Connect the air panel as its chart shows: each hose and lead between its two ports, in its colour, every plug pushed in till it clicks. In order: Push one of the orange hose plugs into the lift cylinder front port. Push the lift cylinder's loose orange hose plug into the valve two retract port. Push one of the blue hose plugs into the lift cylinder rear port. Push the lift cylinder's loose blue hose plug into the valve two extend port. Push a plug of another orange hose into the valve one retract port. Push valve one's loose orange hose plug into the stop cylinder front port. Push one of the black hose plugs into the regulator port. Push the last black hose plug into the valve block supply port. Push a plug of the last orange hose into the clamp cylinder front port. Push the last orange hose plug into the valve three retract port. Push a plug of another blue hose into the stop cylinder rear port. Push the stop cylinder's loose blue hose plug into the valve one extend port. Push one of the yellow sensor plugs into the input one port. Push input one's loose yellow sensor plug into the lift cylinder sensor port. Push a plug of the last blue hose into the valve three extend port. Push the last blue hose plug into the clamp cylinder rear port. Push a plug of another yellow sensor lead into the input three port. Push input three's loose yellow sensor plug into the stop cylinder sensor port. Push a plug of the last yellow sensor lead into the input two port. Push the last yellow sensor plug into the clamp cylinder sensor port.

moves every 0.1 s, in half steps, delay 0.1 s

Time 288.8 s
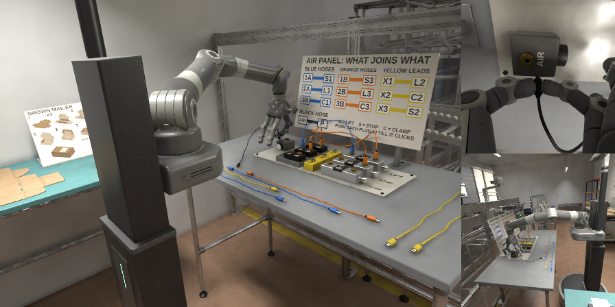C519 R548618628499600502421500439006t500485658i530597675m500514661r470595676e476526565

R502466496
R505440496501500502500
R505420496506500505500
R512412493509500508500
R518422491510500510500
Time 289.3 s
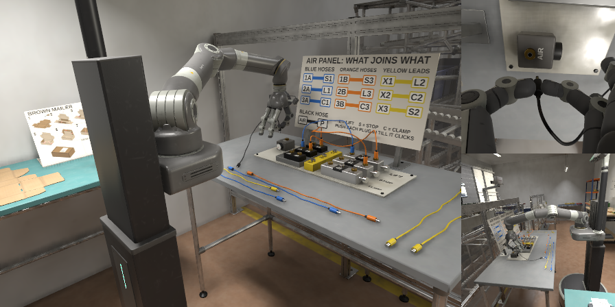C519 R549605628498600503421500439006t500485658i530595676m500514661r470595676e476519563

R529456488512500509500
R534496485512500509500
R528538487509500508500
R518564491508500507500
R509566496506500505500
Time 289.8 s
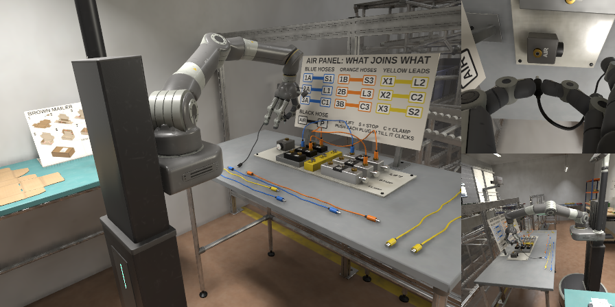C519 R556598625490599513421500439006t500485658i530595676m500514661r470595676e484513559

R505552496
R502534496
R500520500
R498508501
hold
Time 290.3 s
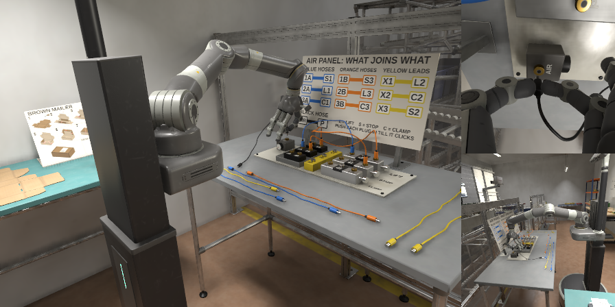C519 R557611624488598516421500439006t500485658i530595676m500514661r470595676e486519560

hold
R500504500494500499500
R499510498492502499500
R500512497493500500500
R500510500
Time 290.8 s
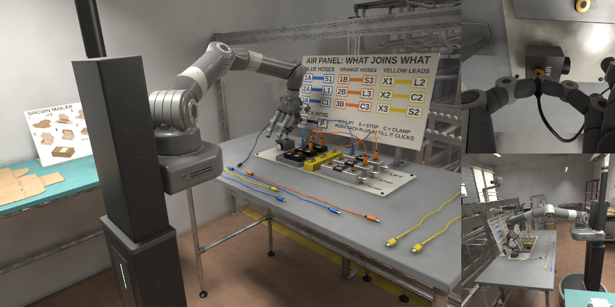C519 R557612624488599512420498440006t500485658i530595676m500514661r470595676e486521561

R500510500500500500500
R500512500
hold
hold
hold
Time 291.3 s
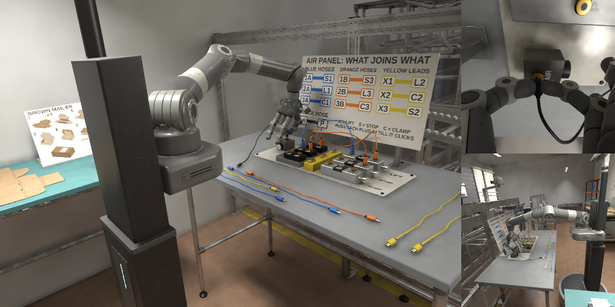C519 R557614624488599511421497439006t500485658i530595676m500514661r470595676e487522561

R500512500
R500520500
R500524500
R500524500
R500526500e498520507
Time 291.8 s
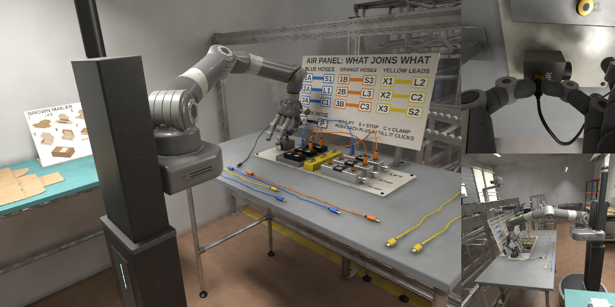C519 R557616624488599512421498439006t500485657i530595676m500514660r470595676e487523561

R500530500
hold
R500516500
R500508500
R500500500
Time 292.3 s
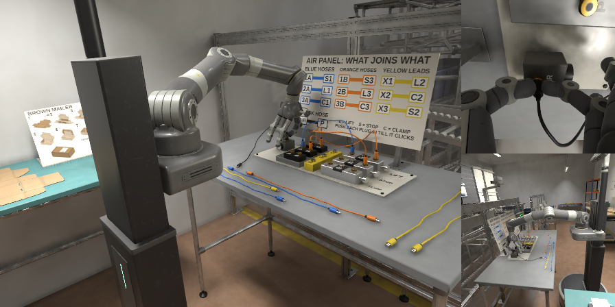C519 R557617624488599512421498439006t500485657i530595676m500515660r470595676e487525562

R500498500
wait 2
Rt500509495m500484491
Rt500499500m500499500
Rt500498500m500501500
Rt500497500m500503500
Rt500496500m500505500
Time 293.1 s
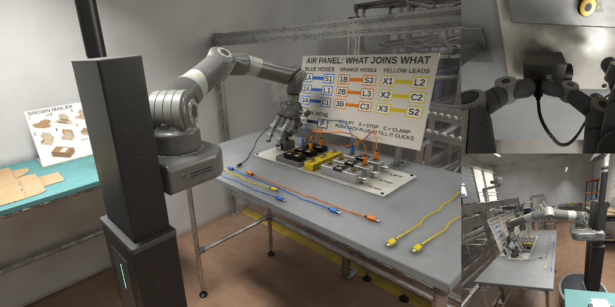C519 R557617624488599511421497439008t500484658i530595676m500515660r470595676e487525562

Rt500494500i500509496m500506500r500509496
Ri500519490m500504500r500517491
Rt500497500i500523486r500517490
Ri500519487r500516489
Rr500514489
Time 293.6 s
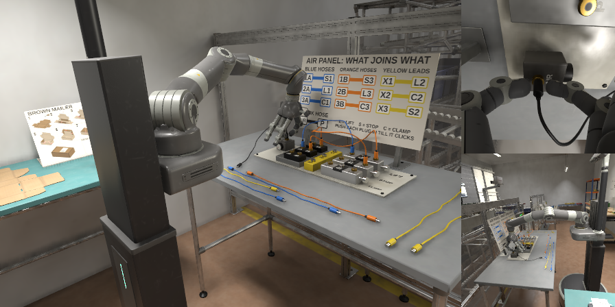C519 R557617624488599511421497439019t500478657i530614666m500520660r470611668e487525562

R502498499i500507494r500511492
Rr500507494
Ri500503497
Ri500504496r500500499
Rr500505496
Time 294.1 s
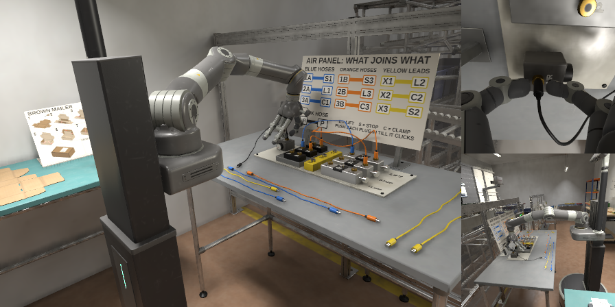C519 R557617624488599511421497439019t500478658i530621660m500520660r470620661e487525562

Rr500505496
hold
R502494496t500496500m500504499
R508484491
R516468481m500503500
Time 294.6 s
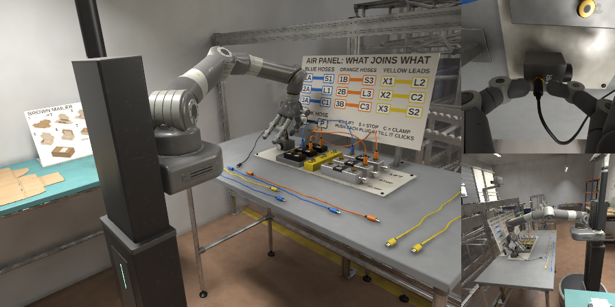C519 R558616623488599511421497439022t500476658i530622660m500522660r470624657e487524562

R523448470
R520428467
R514414472
R506406481
R499402488497500500500
